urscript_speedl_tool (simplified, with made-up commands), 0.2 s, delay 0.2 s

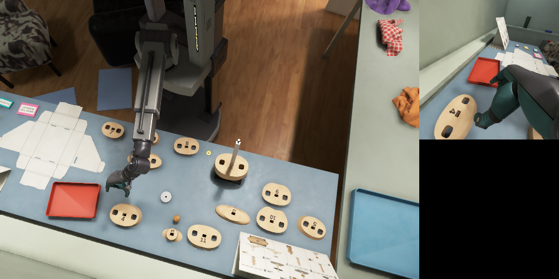R -424 1283 209, -13 86 -49, -97 -1 24, 49, tips 15 1 122, 15 94 121, 7 36 87, -9 32 78, -18 32 71. Base. Camera 2178, 0 94 34, 100 0 0

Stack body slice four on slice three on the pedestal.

speedl(in_tool([0.017, -0.055, 0.178, 0.00, 0.00, 0.00]), a=5)
rq_move(120)
set_thumb([0.000, 0.000, 0.000])
set_index([0.000, 0.000, 0.000])
set_middle([0.000, 0.000, 0.000])
set_ring([0.000, 0.000, 0.000])
set_little([0.000, 0.000, 0.000])
set_base([0.000, 0.000, 0.00])
